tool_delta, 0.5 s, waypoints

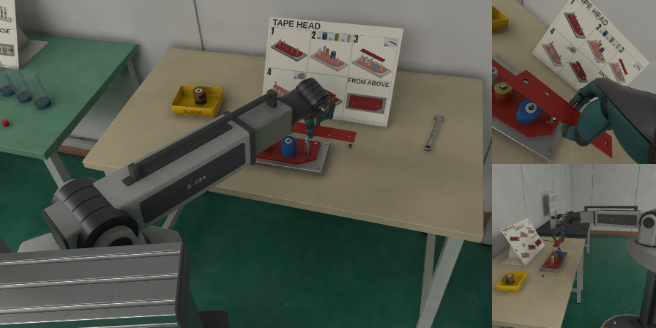R 102 931 1044, -3 100 0, 31 0 95, 34, tips 15 20 122, 23 70 123, 6 70 123, -8 28 65, -17 31 57. Base. Camera 1058, -7 71 70, 100 10 0

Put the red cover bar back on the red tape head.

R596497502501498500485t502526492i499488497m499487495r500500499l500500501
